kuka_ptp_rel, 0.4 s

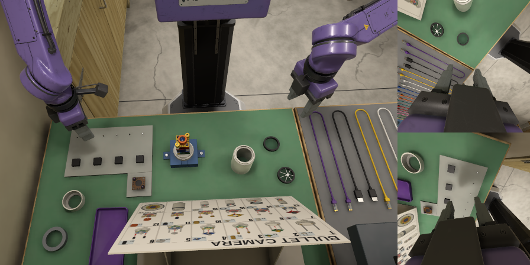R joints 156 29 -7 113 -21 -50 87, 446 -370 123, 0 1 -100, -92 -40 0, 50. L joints 106 57 80 118 -47 -107 25, 440 200 173, 0 0 -100, -93 -36 0, 50. Torso joints 766. Base. Camera 833 -86 796, -46 3 -89, 6 100 0

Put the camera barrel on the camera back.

R: PTP_REL {A1 0.57, A2 1.55, A3 -1.82, A4 -1.02, A5 -0.36, A6 -0.60, A7 -0.71}
